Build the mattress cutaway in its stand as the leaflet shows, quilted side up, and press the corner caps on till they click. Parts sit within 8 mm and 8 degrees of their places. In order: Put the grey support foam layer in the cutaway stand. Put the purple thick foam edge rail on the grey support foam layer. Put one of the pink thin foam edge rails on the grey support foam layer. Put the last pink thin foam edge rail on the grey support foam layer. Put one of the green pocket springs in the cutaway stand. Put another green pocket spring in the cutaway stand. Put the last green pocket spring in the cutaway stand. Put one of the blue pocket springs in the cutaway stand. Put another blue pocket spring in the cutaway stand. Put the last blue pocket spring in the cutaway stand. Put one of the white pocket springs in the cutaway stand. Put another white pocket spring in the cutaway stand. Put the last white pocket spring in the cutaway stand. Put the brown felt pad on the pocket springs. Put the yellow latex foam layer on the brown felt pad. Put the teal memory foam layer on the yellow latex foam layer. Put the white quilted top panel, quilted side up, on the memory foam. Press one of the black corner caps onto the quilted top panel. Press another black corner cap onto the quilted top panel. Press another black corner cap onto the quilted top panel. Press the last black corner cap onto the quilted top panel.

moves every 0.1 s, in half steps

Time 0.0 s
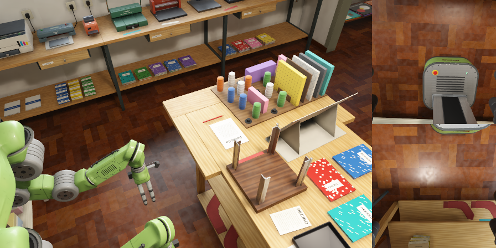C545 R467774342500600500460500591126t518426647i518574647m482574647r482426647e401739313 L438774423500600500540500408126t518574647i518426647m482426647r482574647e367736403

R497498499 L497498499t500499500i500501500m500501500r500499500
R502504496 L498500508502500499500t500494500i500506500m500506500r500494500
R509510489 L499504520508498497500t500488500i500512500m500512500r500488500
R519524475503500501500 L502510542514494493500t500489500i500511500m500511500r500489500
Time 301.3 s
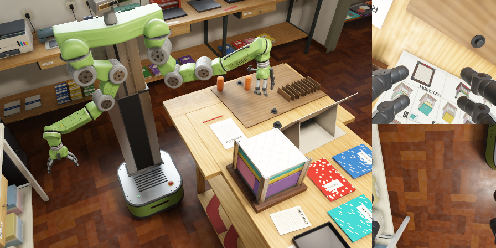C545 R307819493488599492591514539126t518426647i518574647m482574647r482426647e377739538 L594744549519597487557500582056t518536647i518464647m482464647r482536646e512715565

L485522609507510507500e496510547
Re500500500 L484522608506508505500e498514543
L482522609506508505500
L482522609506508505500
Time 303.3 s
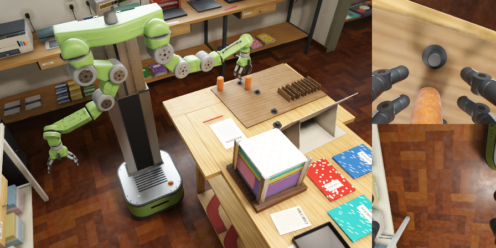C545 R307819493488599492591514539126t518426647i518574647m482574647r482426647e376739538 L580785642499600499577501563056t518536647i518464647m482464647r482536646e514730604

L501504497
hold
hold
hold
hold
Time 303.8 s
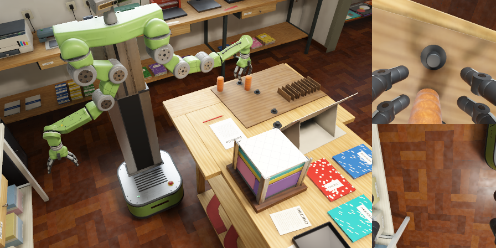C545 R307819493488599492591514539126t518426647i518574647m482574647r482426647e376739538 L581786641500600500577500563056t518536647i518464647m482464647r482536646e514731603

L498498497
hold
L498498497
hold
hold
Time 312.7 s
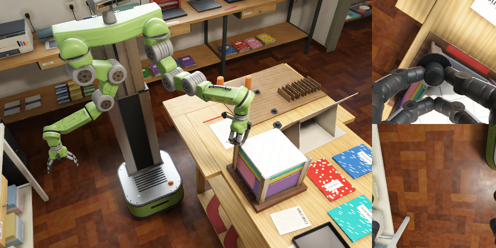C545 R306819493488599492591514539126t518426647i518574647m482574647r482426647e377740538 L547745461502600501559498580016t518515646i518484645m482494643r482506643e499705518

L499510503
L499502503
L498494504
hold
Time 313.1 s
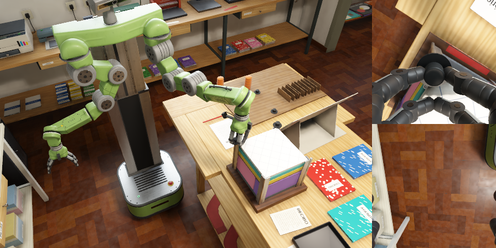C545 R307819492488599492591514539126t518426647i518574647m482574647r482426647e377740538 L547745461501600501559498580016t518515646i518484646m482494643r482506643e499704518

L498494504
hold
hold
Lt500493497i500511496m500505498r500495498
Lt500501500i500501500m500501500r500499500
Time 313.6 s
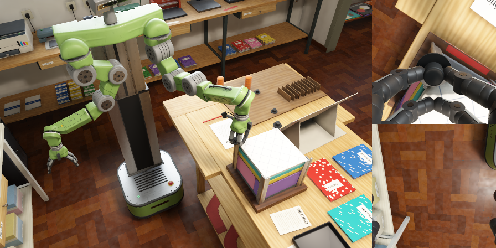C545 R307819492488599492591514539126t518426647i518574647m482574647r482426647e377740538 L547745461502600501559498580016t518515646i518483646m482494643r482506643e499704518

Li500499500m500499500r500501500
Lt500501500i500499500m500498500r500502500
Lt500502500i500499500m500498500r500502500
L498498501t500503500i500498499m500497500r500503500
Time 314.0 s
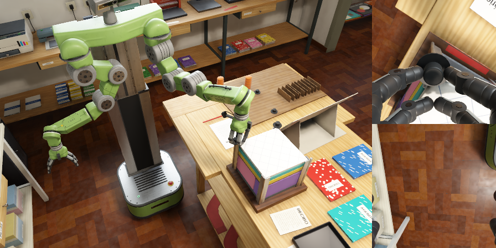C545 R307819493488599492591514539126t518426647i518574647m482574647r482426647e377740538 L547745461502600501559498580021t518518647i518481647m482492643r482508643e499704518

Lt500508500i500492500m500487502r500512502
Lt500513500i500486500m500480503r500520503
Lt500515500i500484500m500477503r500522503
Li500490500r500517501
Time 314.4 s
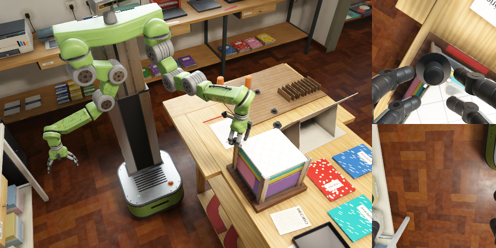C545 R307819492488599492591514539126t518426647i518574647m482574647r482426647e377740538 L547745461502600501559498580047t518531647i518468647m482474646r482526646e499704518

Li500496500m500491500
Lm500496500
Lr500502500
hold
Lm500499500
hold
L498492501
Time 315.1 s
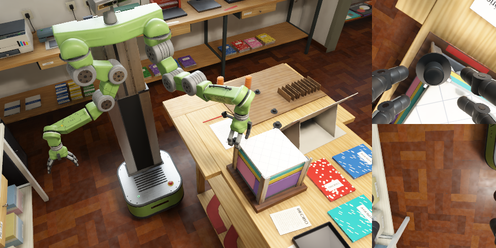C545 R307819492488599492591514539126t518426647i518574647m482574647r482426647e377740538 L547745461502600501559498580056t518536647i518464647m482465646r482536646e499704518

L498478501
L500466507
L502458513500498500500
L511460531498494501500
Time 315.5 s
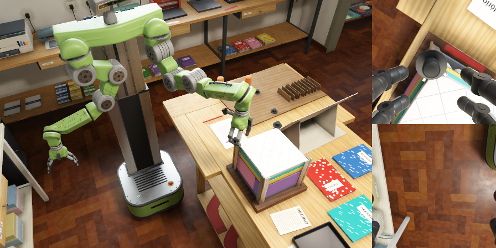C545 R307819492488599492591514539126t518426647i518574647m482574647r482426647e377740538 L547739462502600501559498581056t518536647i518464647m482464646r482536646e499700518

L527470557497492499500e510490532
L541488581497490499500e513508547
Re500500500 L548502595497490499500e515520553
Re500496500 L550512601498490501500e516524555
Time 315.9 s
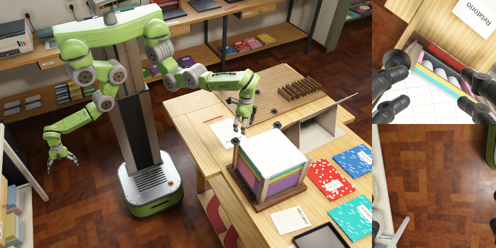C545 R307819493488599492591514539126t518426647i518574647m482574647r482426647e377740538 L554736476502600498554500584056t518536647i518464647m482464646r482536646e501700527

L548520603500490500500
L547522601502490499500
L547526601502492499500
L546526602502492499500
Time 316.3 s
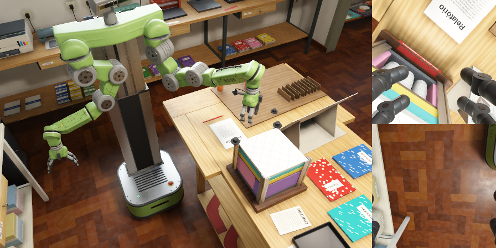C545 R307819493488599492591514539126t518426647i518574647m482574647r482426647e377740538 L565740497503600498548500588056t518536647i518464647m482464646r482536646e503706538

L543526602502490499500
L543526602501490497500
L543528602501492497500e510516546
L541528603501492497500
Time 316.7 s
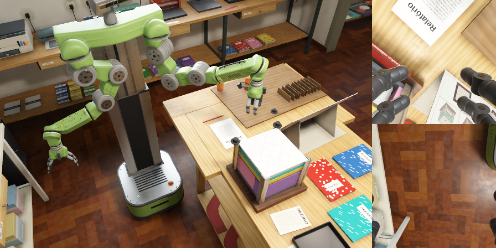C545 R307819493488599492591514539126t518426647i518574647m482574647r482426647e377739538 L574746518504600498542500591056t518536647i518464647m482464646r482536646e506711548

L538528602501490497500
L537532603501490497500
L538528602501490497500e517520542
L537528603501492497500e513514544
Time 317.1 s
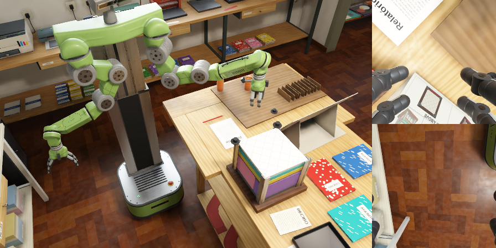C545 R307819493488599492591514539126t518426647i518574647m482574647r482426647e377739538 L583753539505600498536500593056t518536647i518464647m482464646r482536646e509715558

Re500498500 L535528604499492496500e515518543
L532530604499490496500e517524542
Re500502500 L532530604499490496500e519526542
L532528604499490496500
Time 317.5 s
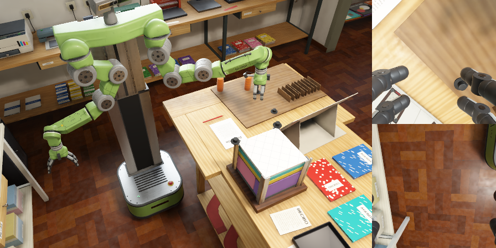C545 R307819493488599492591514539126t518426647i518574647m482574647r482426647e377739538 L589759558506600498531500595056t518536647i518464647m482464646r482536646e512719567

L532528604501490494500
L530532603501490494500
L530532603500490493500
L530532603500490493500
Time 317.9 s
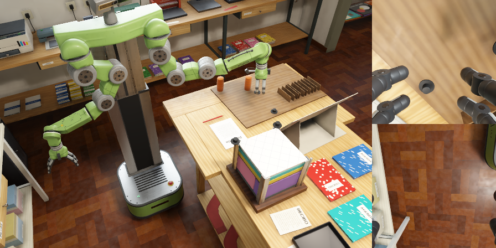C545 R307819493488599492591514539126t518426647i518574647m482574647r482426647e377739538 L597766582509600498523500597056t518536647i518464647m482464646r482536646e516722576

L530532603500490493500
L528536602500490493500
L527540603500490493500
L527542596500490493500
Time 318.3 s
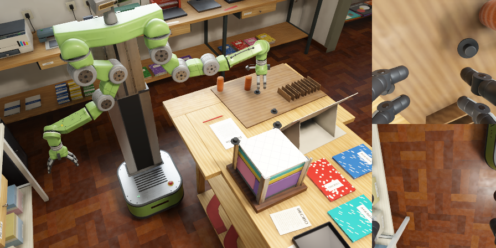C545 R307819493488599492591514539126t518426647i518574647m482574647r482426647e376739538 L603774603513599498516500599056t518536647i518464647m482464646r482536646e521723586

L524544585500490493500
L517544564500492493500
L508536536501494494500
L503522512501496494500
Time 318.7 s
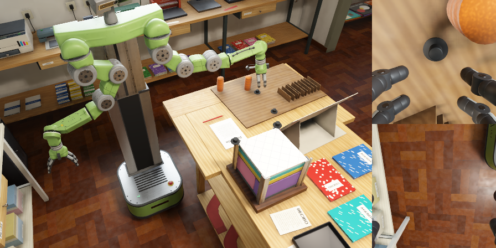C545 R307819493488599492591514539126t518426647i518574647m482574647r482426647e376739538 L607783617516599498511500599056t518536647i518464647m482464646r482536646e524723594

L500508500
L499502498
hold
hold
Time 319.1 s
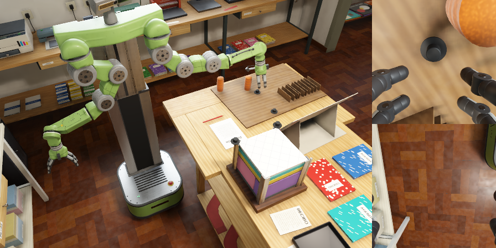C545 R307819493488599492591514539126t518426647i518574647m482574647r482426647e376739538 L608785618518598498510500600056t518536647i518464647m482464646r482536646e523724594

L497508499t500494500i500506500m500505500r500495500
L496518498t500489500i500511500m500511500r500489500
L496536498t500488500i500512500m500512500r500488500
L498546497t500488500i500512500m500512500r500488500
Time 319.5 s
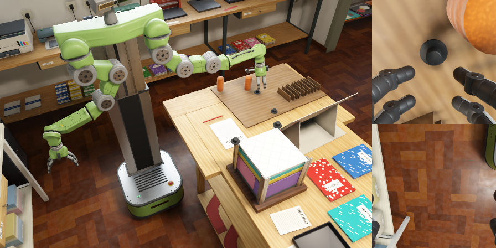C545 R307819493488599492591514539126t518426647i518574647m482574647r482426647e376739538 L607789618518598498510500599037t518526647i518473647m482473647r482527646e523726593

L496546498t500488500i500512500m500512500r500489500
L497536499500500500500t500495500i500508500m500508500
L497526499t500496498i500507498m500507498r500494498
L497516499t500493498i500509497m500509497r500491497
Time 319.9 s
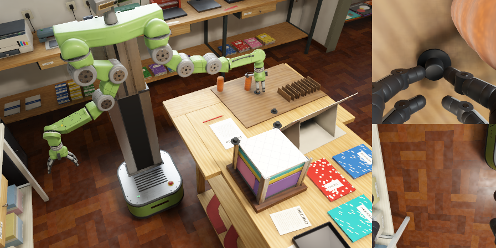C545 R307819493488599492591514539126t518426647i518574647m482574647r482426647e376739538 L607797617517599498510500599018t518517646i518483647m482484646r482516646e524727594

L497510499t500492498i500510497m500509497r500491497
Lt500491498i500511497m500507498r500492498
Lt500491497i500512496m500505498r500494498
Lt500491496i500514495m500505498r500496498
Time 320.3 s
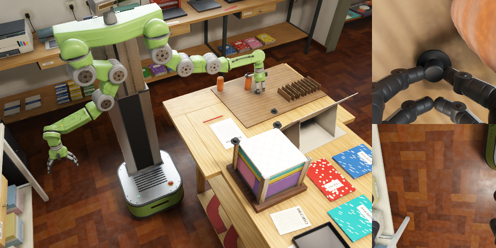C545 R307819493488599492591514539126t518426647i518574647m482574647r482426647e377739538 L607797618517598498510500599016t518515646i518483646m482493643r482507643e524727594

Lt500490496i500516494m500505498r500496498
Lt500489496i500517494m500506498r500495498
Li500518493m500507497r500494498
Lt500488495i500519492m500507496r500492497
L496504498
L496494498500498500500
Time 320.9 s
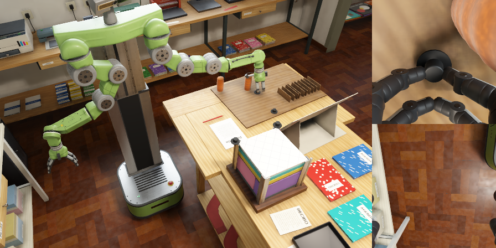C545 R307819493488599492591514539126t518426647i518574647m482574647r482426647e377739538 L607797617517598498510500600015t518515646i518484646m482494643r482506643e524727594

L495478493
L498450479
L501424466501500502500
L500416454
